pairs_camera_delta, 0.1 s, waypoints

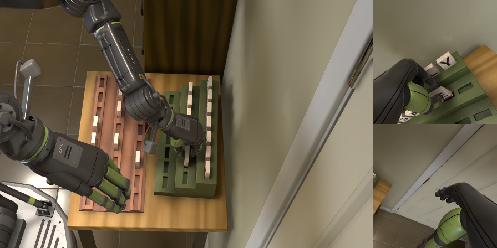R -159 97 819, -6 55 83, 99 14 -2, 96, tips 15 -12 123, 21 106 124, 4 106 125, -13 107 122, -28 104 102. L 3 74 1308, -2 55 83, -100 -1 -1, 0, tips 15 -35 124, 17 -56 126, 6 -45 63, -10 -43 56, -22 -41 51. Base. Camera 1235, 6 -55 -83

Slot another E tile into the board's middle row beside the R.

R: position x=+0 y=+0 z=+0 rotation rx=+0.0 ry=+0.0 rz=+0.0 | L: position x=+0 y=+5 z=+4 rotation rx=-0.2 ry=-0.1 rz=-1.2 thumb thumb_x=+1 thumb_y=-10 thumb_z=-3 index index_x=+1 index_y=+9 index_z=-4 middle middle_x=+0 middle_y=+0 middle_z=+1 ring ring_x=+0 ring_y=+0 ring_z=+0 little little_x=+1 little_y=+1 little_z=+1 | base forward=+0 left=+1 turn_left=+0.0
